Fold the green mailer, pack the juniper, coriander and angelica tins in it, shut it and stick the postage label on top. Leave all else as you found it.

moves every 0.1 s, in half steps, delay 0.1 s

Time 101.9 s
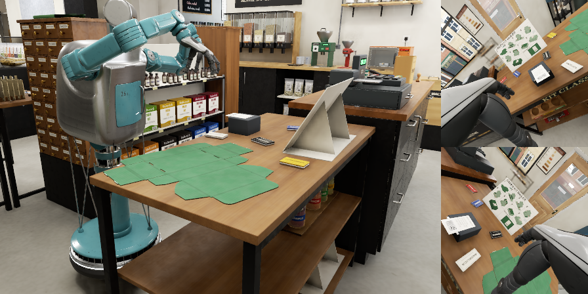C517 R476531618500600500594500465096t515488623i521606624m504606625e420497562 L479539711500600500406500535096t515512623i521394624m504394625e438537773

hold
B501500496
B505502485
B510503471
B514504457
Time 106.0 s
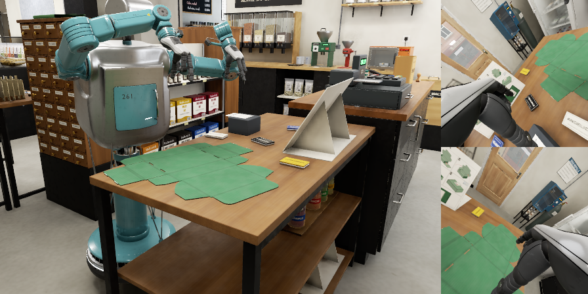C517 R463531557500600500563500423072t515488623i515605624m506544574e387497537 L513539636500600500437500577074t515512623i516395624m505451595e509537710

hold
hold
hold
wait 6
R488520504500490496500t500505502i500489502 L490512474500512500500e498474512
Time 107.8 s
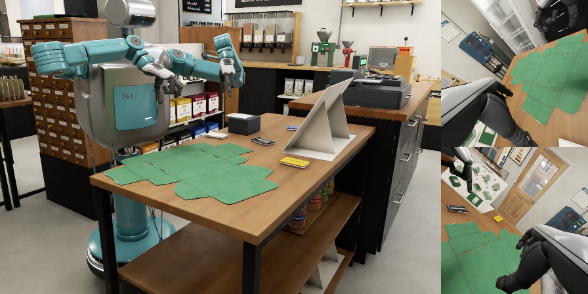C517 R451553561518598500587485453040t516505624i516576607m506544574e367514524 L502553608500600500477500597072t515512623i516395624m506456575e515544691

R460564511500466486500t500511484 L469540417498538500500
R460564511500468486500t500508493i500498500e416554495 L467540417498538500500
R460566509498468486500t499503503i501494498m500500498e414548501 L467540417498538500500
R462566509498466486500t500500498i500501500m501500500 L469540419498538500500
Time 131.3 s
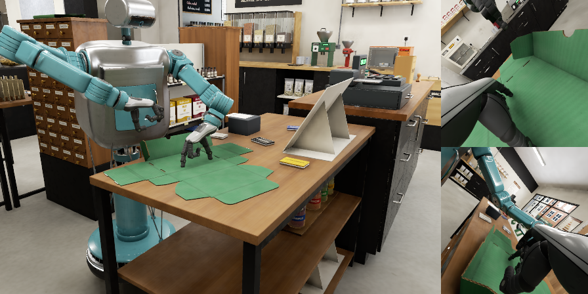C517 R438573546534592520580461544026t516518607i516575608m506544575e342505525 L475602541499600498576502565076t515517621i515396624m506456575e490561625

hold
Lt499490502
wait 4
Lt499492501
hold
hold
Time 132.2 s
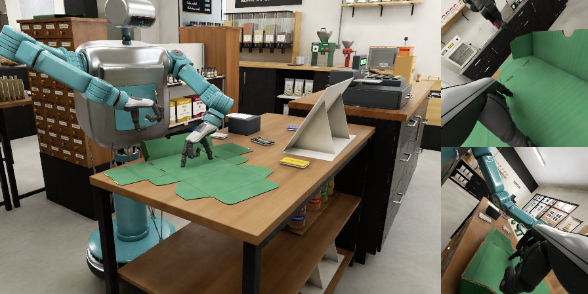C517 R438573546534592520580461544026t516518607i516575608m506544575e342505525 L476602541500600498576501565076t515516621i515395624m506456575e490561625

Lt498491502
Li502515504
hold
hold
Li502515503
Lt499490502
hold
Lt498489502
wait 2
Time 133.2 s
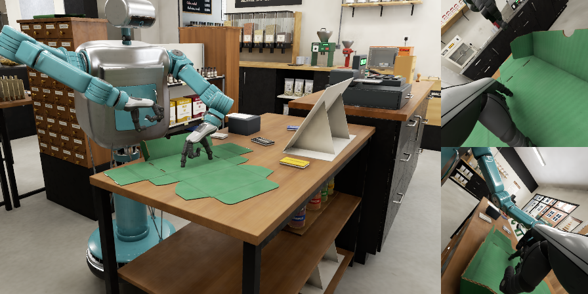C517 R438573546534592520580461544026t516518607i516575608m506544575e342505525 L476602541500600498576501565076t515516621i516395623m506456575e490561625

hold
Lt498489503
hold
Li501515504
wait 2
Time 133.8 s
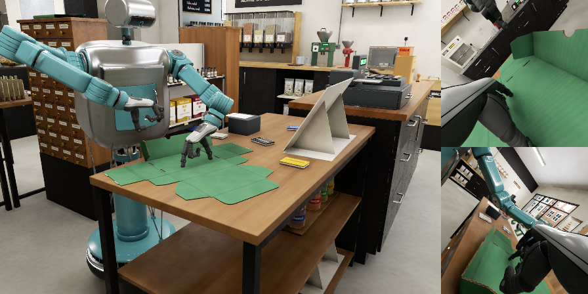C517 R438573546534592520580461544026t516518607i516575608m506544575e342505525 L475602541499600498576502565076t515517621i515396624m506456575e490561625

Lt499488503
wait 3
Lt498489502
Lt498490502
hold
Lt498491501
hold
Lt498492501
hold
hold
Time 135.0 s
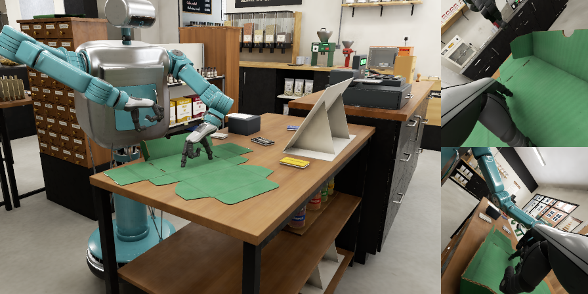C517 R438573546534592520580461544026t516518607i516575608m506544575e342505525 L476602541500600498576502565076t515516621i515395624m506456575e490561625

Lt498491502
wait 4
Lt498490502
Lt499490502
hold
Lt499490502
hold
R502504492498502502500
R505510464494512506500 Lt499489502
R507516436490526512500
R507520420488532514500
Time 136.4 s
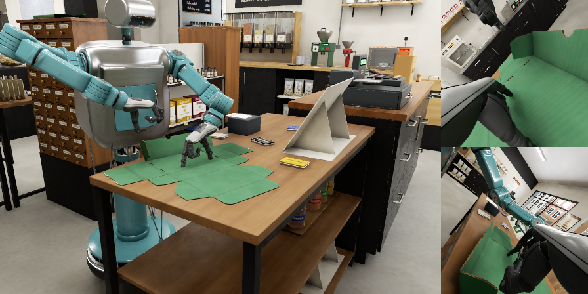C517 R439574542533593515584464541026t516518607i516575608m506544575e342504525 L476602541500600498576501565075t515516621i515395624m506456575e490561625

R507520416486534516500 Lt499489503
R507522416486534516500e526472508
R509524416486534516500e526490502
R515532414490532516500e534506497 Lt499488503
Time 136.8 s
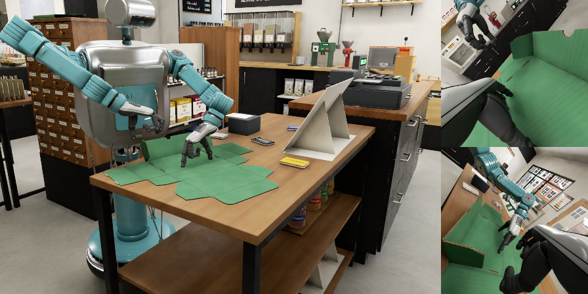C517 R439577527525597501594475524026t516518607i516575608m506544575e347498527 L476602541500600498576502565076t515516621i515396624m506456575e490561625

R521540412492532514500e546512495
R525552410496532514500e560520495
R527562410498530514500e570530495
R527570424500524512500e568544495
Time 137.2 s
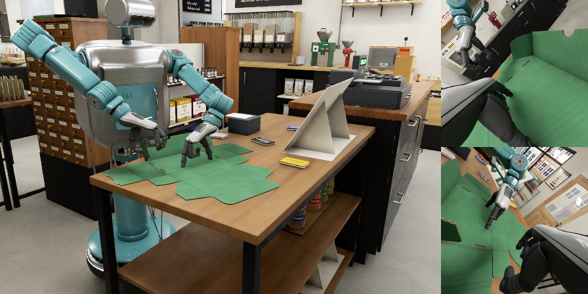C517 R442584509514599490599486504026t516518607i516575608m506544575e355500526 L476602541500600498576502565075t515516621i515395624m506456575e490560625

R527572440500518508500e558552495
R523576462500510506500e546560495
R520574480e530560496
R516554494500502500500 Lt498489502
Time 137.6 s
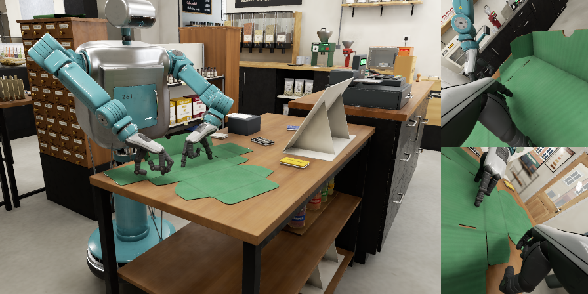C517 R447600496505599489599493490026t516518607i516575608m506544575e367511525 L476602541500600498576502565075t515516621i515395624m506456575e490561625

R512532502
R510516504 Lt498490502
R510510504
R510504504
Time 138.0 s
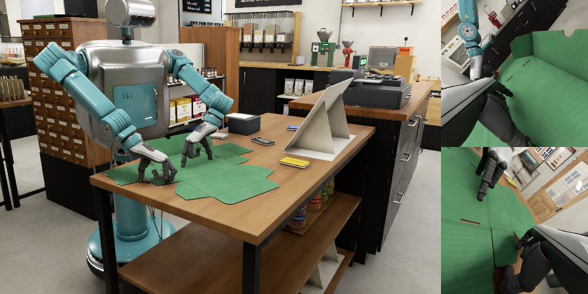C517 R449606497506599489599493490026t516518607i516575608m506544575e370517525 L476602541500600498576501565075t515516621i515395624m506456575e490560625

R510502504
R508500502
R506498500
R506490500500500500500t502501499
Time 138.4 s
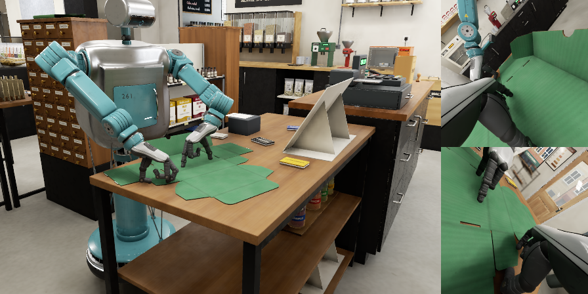C517 R450606497506599489599493490027t515518607i516575608m506544575e372517525 L476602541500600498576502565075t515516621i515395624m506456575e490560625

R508484502
R510478504 Li501515503
R514476506t503502499
R516472508
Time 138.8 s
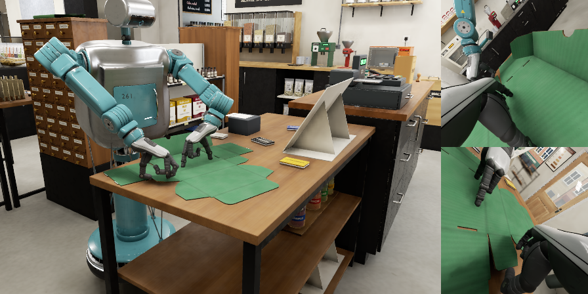C517 R451602498506599488599493490027t514517607i516575608m506544575e372514526 L476602541500600498576502565075t515516621i515395624m506456575e490560625

R520470510t504502499 Lt498491502
R524470514
R528474518t505503499
R532478521t505503499
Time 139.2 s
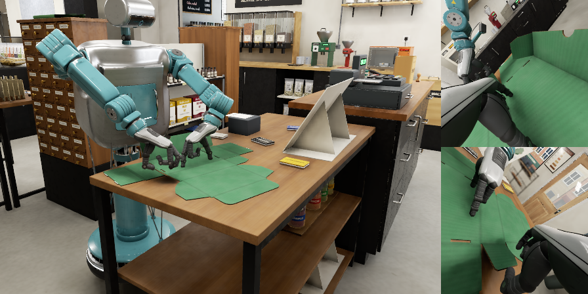C517 R453595500506599488599493490027t515518607i516575608m506544575e373508527 L475602541500600498576502565076t515516621i515396624m506456575e490561625

R530484520e516488508
R510492504 L504544506
R484502482
R465528465
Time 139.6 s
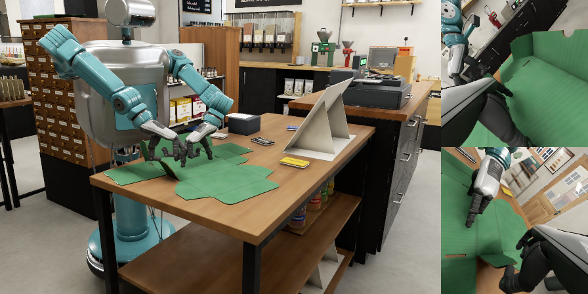C517 R456590502506599489599493490024t518520606i516575608m506544575e375504529 L475602541500600498576502565076t514516621i515396624m506456575e490561625

R463552463t498499501
R474572474 Li502515504
R488570484t497498501
R502552496
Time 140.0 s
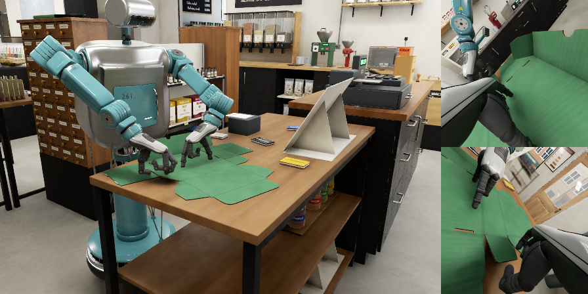C517 R449601496506599489599493490025t517519606i516575608m506544575e369512525 L475602541500600498576502565075t514516621i515396624m506456575e490561625

R514528506 Lt499491501
R524512514
R526504516502500500500 L504544506
R524492514512498496500t502501499 Lt499491502
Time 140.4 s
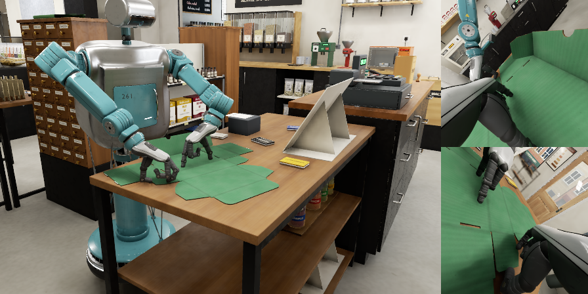C517 R451606498506599488599493490028t514517608i516575608m506544575e371517525 L476602541500600498576502565075t515516621i515395624m506456575e490561625

R522480510522498492500t504503498
R526462514518498490500t507504498 Lt499490502
R536446525508496486500t507505497
R551442539500494482500t508506497 Lt499489503
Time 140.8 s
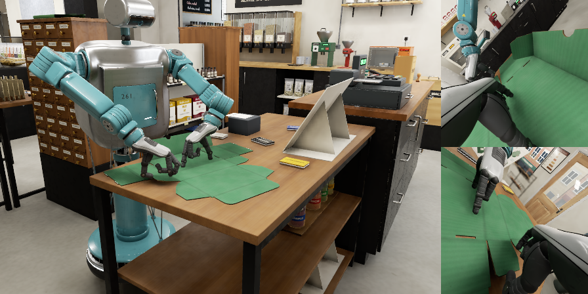C517 R453600499511599498599489491029t511515608i516575608m506544575e367520524 L475602541499600497576502565074t515516621i515398625m506456575e490561625

R557456547500494482500t509506497
R563478553502494482500 Lt498489502
R563498551500492480500t508502499 Lt499489503
R553500543500490476500t504500500
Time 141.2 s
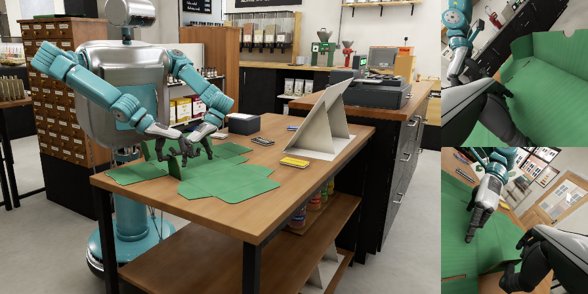C517 R465590509523597499597476496023t519521605i516575608m506544575e368516524 L476602541499600497575502566073t515515621i515398625m506456575e490561625

R545510537500490476500t502499500
R538524529500490480500 L504544506
R532532525500490484500t499498501 Li502512502
R524534516502494492500t498498501
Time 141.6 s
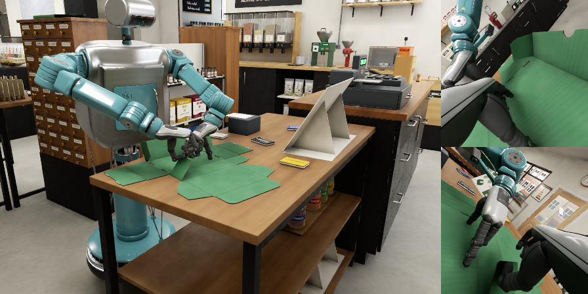C517 R474592517538593501592462503023t522521605i516575608m506544575e369527524 L476602541499600497576502566073t515515621i515398625m506456575e490561625

R514528508502496500500t497498501 Lt498490502
R500498494500500508500t497498501 Li502512503
R486468482500504514500t496499501
R478450472500506516500t498499501 Lt497491501
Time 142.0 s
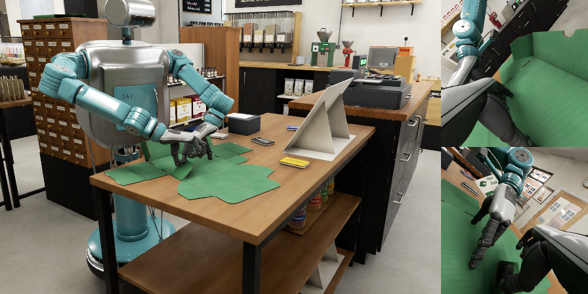C517 R475595519538593502592462505026t519519606i516575608m506544575e371532525 L476602541499600497576502566073t516515622i515398624m506456575e490561625

R471454468500508518500t498500500e496420502
R455460453500510520500e480432502 Lt497492501
R443468443502510520500
R457482457502508512500
